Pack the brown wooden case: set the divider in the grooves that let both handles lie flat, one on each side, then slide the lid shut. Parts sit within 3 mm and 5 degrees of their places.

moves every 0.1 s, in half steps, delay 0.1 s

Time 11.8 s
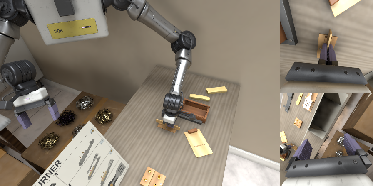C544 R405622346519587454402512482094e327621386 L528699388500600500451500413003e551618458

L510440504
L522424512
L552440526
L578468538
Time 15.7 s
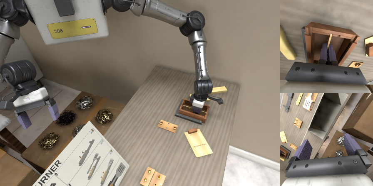C544 R405622346519587454402512482094e327621386 L568699409500600500451500413003e563600471

hold
hold
hold
hold
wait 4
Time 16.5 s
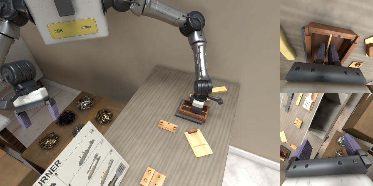C544 R405622346519587454402512482094e327621386 L568699409500600500451500413014e562600471

L500500502
hold
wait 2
L500480500
L502456504500500500534
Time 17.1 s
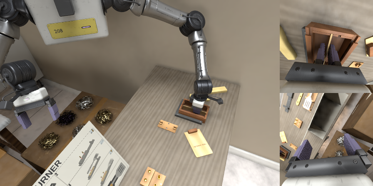C544 R405622346519587454402512482094e327621386 L568698410500600500451500413014e563599472

L518434518504496504500
L534430536508492510500
L554450560510488518500
L570478578512486524500
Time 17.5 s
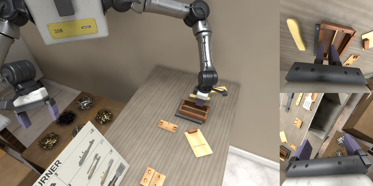C544 R405622346519587454402512482094e327621386 L573686415495600503454501411020e567589474

L574496586512484526500
L568500578510484524500
L550508556508490516500
L528516532504494510500
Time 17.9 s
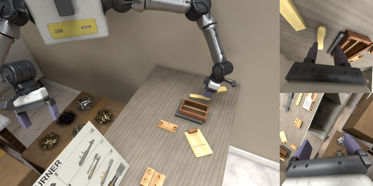C544 R405622346519587454402512482094e327621386 L587685431478597509464500407048e568582477

L508514512
L502506504
L502500500502500500500
hold
